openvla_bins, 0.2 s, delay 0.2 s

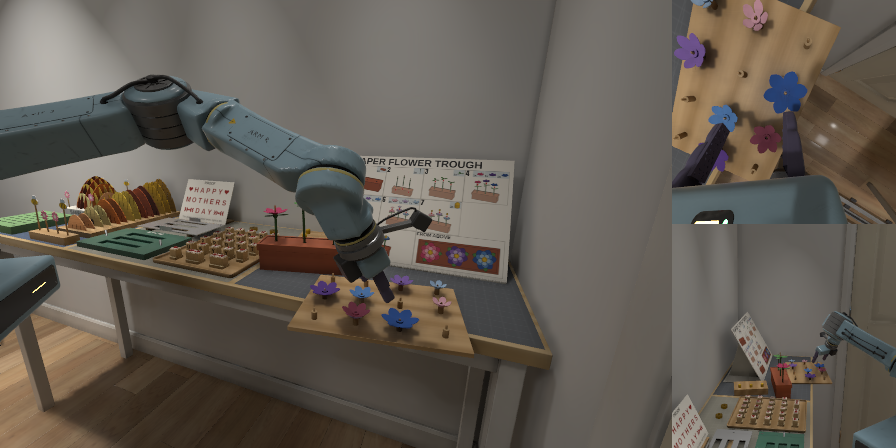R 76 106 471, 42 81 40, 37 25 -90, 66. Camera 1084, 2 -97 -26

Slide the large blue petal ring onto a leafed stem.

131 131 125 128 129 129 235
